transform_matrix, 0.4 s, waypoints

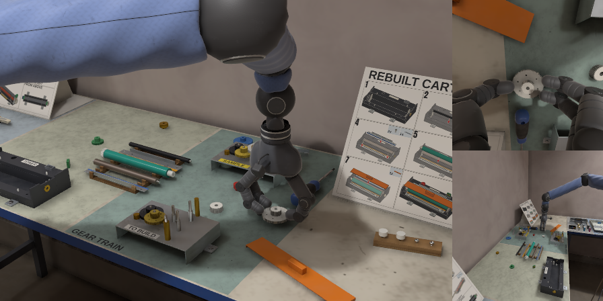R 784 -348 19, 1 1 -100, -31 95 0, 45, tips 0 -35 159, 15 33 160, -15 32 160. Base. Camera 30 -1209 727, 53 73 -44, 80 -60 -4
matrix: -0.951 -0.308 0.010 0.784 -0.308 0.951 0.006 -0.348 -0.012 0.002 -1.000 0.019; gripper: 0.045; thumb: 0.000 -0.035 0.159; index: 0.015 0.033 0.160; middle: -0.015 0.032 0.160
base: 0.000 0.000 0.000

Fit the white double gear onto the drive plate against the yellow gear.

matrix: -0.956 -0.293 0.003 0.780 -0.293 0.956 -0.005 -0.347 -0.001 -0.005 -1.000 0.101; gripper: 0.031; thumb: 0.000 -0.027 0.156; index: 0.015 0.026 0.158; middle: -0.015 0.025 0.157
